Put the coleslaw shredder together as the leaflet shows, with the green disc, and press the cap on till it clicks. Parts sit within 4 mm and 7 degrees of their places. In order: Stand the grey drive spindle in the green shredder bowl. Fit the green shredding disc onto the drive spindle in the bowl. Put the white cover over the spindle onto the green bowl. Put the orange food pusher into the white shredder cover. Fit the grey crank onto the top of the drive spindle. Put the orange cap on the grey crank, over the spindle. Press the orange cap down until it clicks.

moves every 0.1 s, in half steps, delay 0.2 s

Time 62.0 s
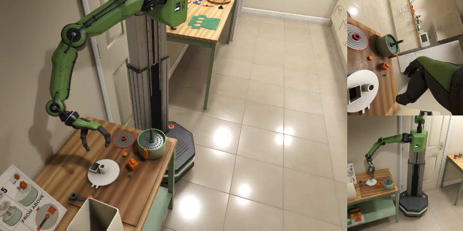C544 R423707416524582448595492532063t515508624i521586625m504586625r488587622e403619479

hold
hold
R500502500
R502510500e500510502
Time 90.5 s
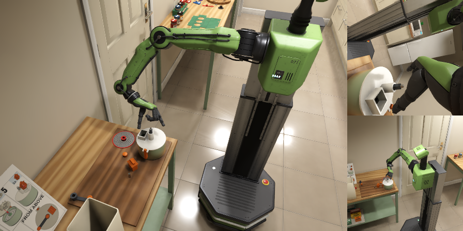C544 R477714454515578439599483502071t515488623i515605624m506544576r490539570e489626499

R481498463506524501500t500516501i500489501
R474498450510532500500t500513500i500485501
R472498448512536500500t500503501i500493501
R470496449510536500500t500503500i500498500
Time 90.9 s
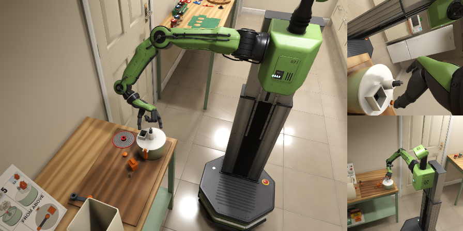C544 R475714450509579440598483493054t515500624i515596625m506544574r490540566e489626499

R470494449510534500500t500505500i500498500
R471492451510534500500t500512499i500491500m500500498r500501498
R471490451510536500500t499500500i500499500m500500499r500500499
R469488451508536499500t500497500i499500500m500500501r500500501
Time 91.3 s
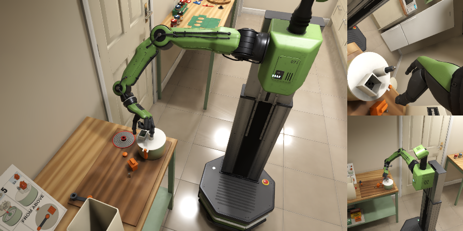C544 R468713440495584446593484467045t515507625i515590625m506544574r490540566e489626499

R469486453508534499500m500500501r500500501
R469484453510534500500
R471482454510534500500
R480486469506524501500
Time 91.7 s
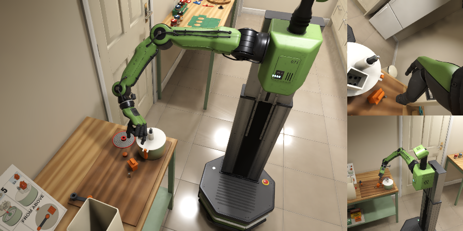C544 R461711430483588455581487443042t515508624i515587626m506543574r490540566e489625498

R492494487
hold
R502500502498500500500
hold
